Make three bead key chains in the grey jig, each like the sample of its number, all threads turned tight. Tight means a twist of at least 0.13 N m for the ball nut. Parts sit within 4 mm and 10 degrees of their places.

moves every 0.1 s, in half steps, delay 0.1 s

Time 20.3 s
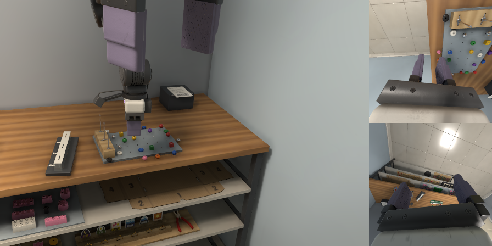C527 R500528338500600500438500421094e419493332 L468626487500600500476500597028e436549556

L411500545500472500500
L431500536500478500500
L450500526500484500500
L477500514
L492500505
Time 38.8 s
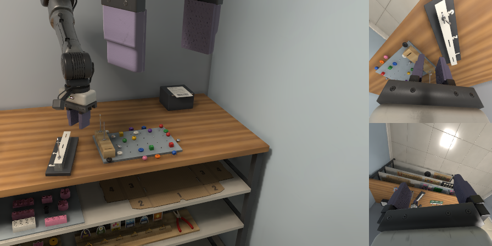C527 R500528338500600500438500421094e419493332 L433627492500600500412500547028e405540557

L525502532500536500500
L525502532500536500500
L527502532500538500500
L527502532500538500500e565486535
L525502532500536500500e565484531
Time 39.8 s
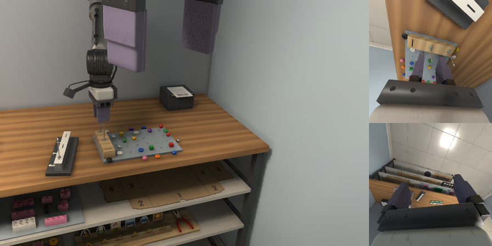C527 R500528338500600500438500421094e419493332 L445628507500600500455500590028e433534572

hold
hold
hold
L500520500
L500542500
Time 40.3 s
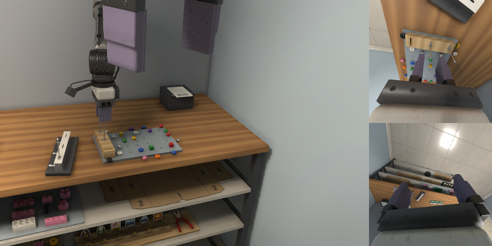C527 R500528338500600500438500421094e419493332 L446629508500600500458500591028e433534572

L500554500
L500554500
L500546500
L500534500
L500518500
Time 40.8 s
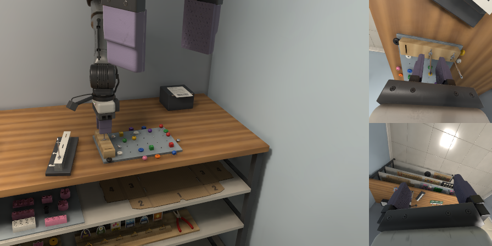C527 R500528338500600500438500421094e419493332 L446641508500600500458500591028e432540566

hold
hold
hold
L500500500500500500472
Le510498503
hold
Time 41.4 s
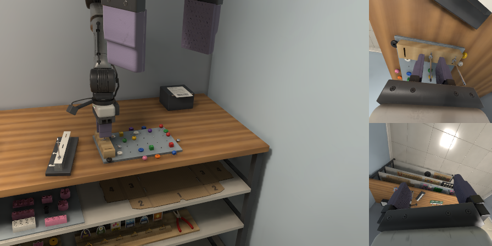C527 R500528338500600500438500421094e419493332 L446643508500600500458500591028e432540566

hold
hold
L500500500
hold
hold
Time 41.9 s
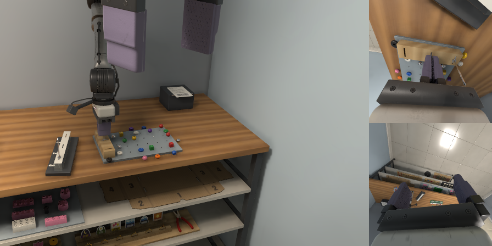C527 R500528338500600500438500421094e419493332 L446643508500600500458500591002e433540566

hold
hold
L500482500
L500450500500498500500
L492436497500490500500
L481446489500476500500
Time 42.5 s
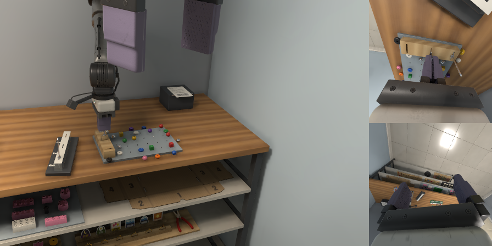C527 R500528338500600500438500421094e419493332 L446635508500600500456500590002e432537569

L473468482500464498500
L470488480502460498500
L469500482502460498500
L471502482502460498500e436508473
L471502484502460498500e438506473
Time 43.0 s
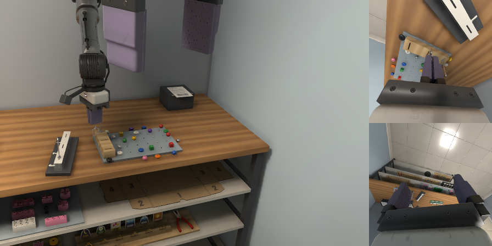C527 R500528338500600500438500421094e419493332 L438631504501600502429500570002e416537566

L471502482502460498500e437506469
L469502482502462498500e435504465
L469502482502462498500e437502463
L471502482502460498500e439502461
L471502482504460498500
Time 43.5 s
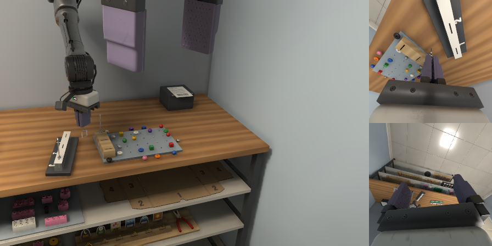C527 R500528338500600500438500421094e419493332 L431632500502600504410500544002e403538559

L469502482504460500500
L471504482502462500500
L471504482502462500500
L469502482502460500500e450492454
L469502482502460500500e454492455
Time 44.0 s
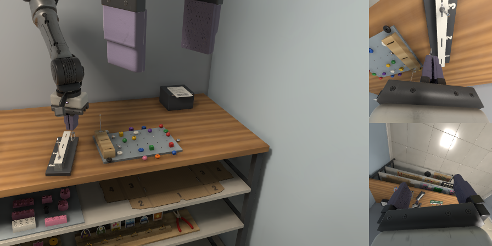C527 R500528338500600500438500421094e419493332 L423632495501600507401500510002e388537547

L473502484504464500500e458492455
L477506486502470500500
L483512489502480500500
L492514497502488500500
L498506498500496500500
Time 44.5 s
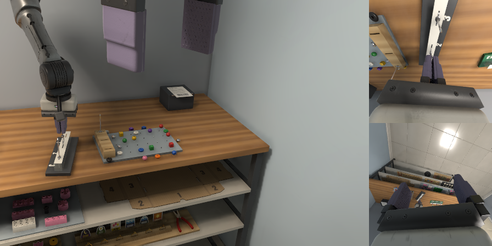C527 R500528338500600500438500421094e419493332 L417634492499600509401500483002e378536536

hold
L500500500
hold
L500502500
L500506500
L500508500
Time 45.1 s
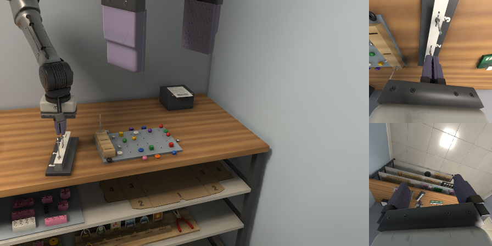C527 R500528338500600500438500421094e419493332 L417635492499600508401500483002e378536536

L500506500
L500504500
hold
L500504500
L502504502
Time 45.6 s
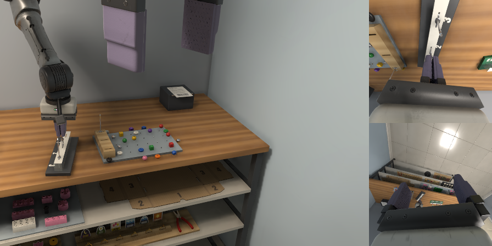C527 R500528338500600500438500421094e419493332 L417636492499600508401500483002e378537535

L502504502
L500504500
L500504498
L500504496
L500502498496500500500
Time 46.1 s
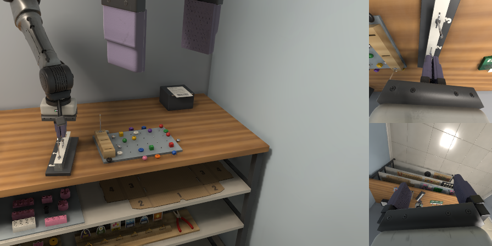C527 R500528338500600500438500421094e419493332 L417637491499600508401500483002e379537535

L500500502492500499500
L498502506488500497500
L498504506490500497500
L498502504492500499500
L500500502
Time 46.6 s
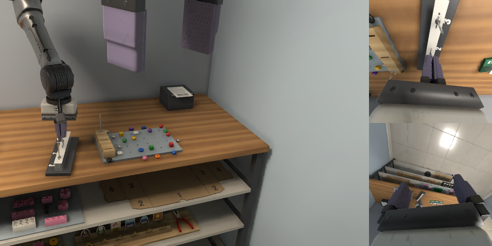C527 R500528338500600500438500421094e419493332 L417638492500600500401500483002e379536539

L500500502
hold
hold
L500508500
L500518500
L500522500
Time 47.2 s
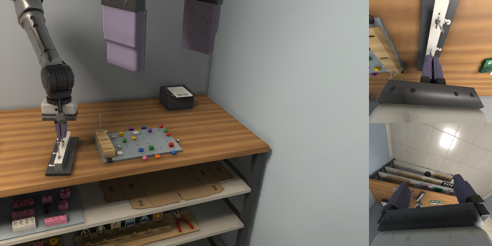C527 R500528338500600500438500421094e419493332 L417639492500600500401500483002e380537538

L500520500
hold
L500504500
hold
hold
L500500500500500500526
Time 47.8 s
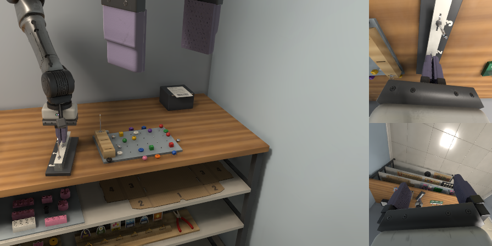C527 R500528338500600500438500421094e419493332 L417642492500600500401500483002e381538537

hold
hold
hold
hold
hold
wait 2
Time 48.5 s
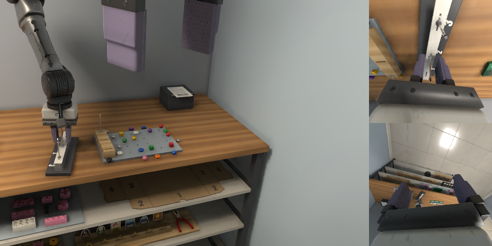C527 R500528338500600500438500421094e419493332 L417642492500600500401500483028e381538537

L500482502
L500450502e486474521
L507434510500510500500
L516442519500524500500
L522462526500534500500
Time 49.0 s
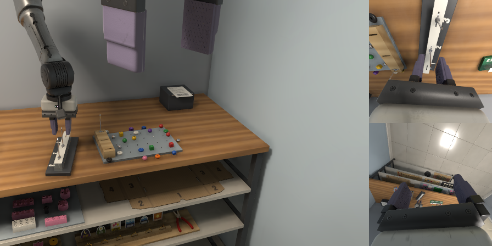C527 R500528338500600500438500421094e419493332 L418633494500600500401500487028e380533544

L522482530500540500500
L525494532500540500500e557500560
L525496532500540500500
L525496532500540500500
L524496530500540500500
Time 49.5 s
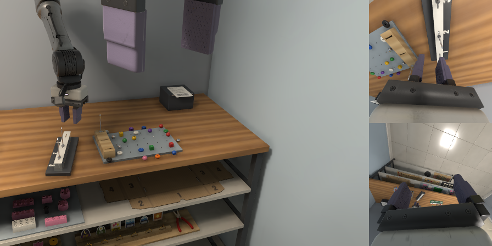C527 R500528338500600500438500421094e419493332 L424628502500600500403500522028e393532558

L524498530500540500500
L525496532500540500500e566492545
L523496532500540502500e568490545
L525496532500540500500e567490541
L524498530500538500500e565488537
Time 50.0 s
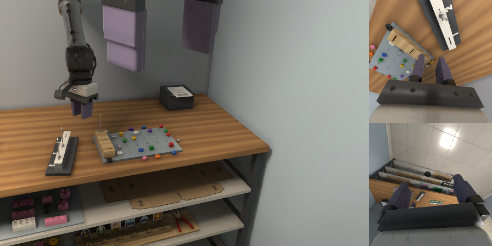C527 R500528338500600500438500421094e419493332 L430628510500600500417500555028e409529570

L523496532500538500500
L525496532500540500500
L525496532500540500500
L524496530500538500500
L522496528500536500500
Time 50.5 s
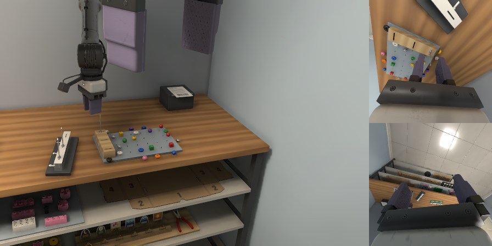C527 R500528338500600500438500421094e419493332 L436627518500600500441500581028e425525578

L516504523502530500500
L511514515502520500500
L505516508500510500500
hold
hold
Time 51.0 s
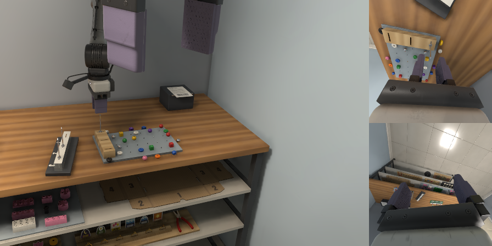C527 R500528338500600500438500421094e419493332 L440629522501600500458500591028e432524579

hold
L500522498
L502542500e505526482
L500554498500500502500
L502554498
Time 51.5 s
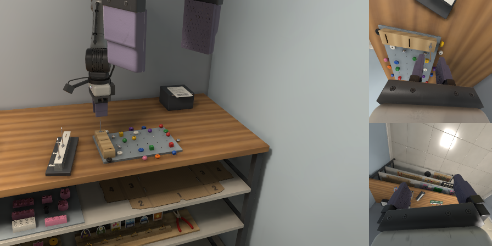C527 R500528338500600500438500421094e419493332 L440634522501600500458500591028e432528576

L500546500
L498534500
L500518502
hold
hold
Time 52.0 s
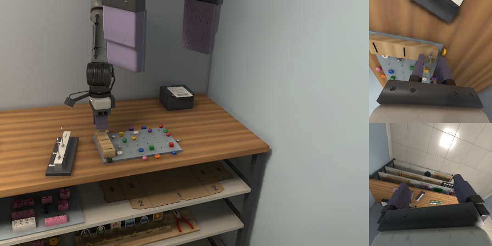C527 R500528338500600500438500421094e419493332 L440643522500600500458500591028e432533572

hold
L500500500500500500472
hold
hold
hold
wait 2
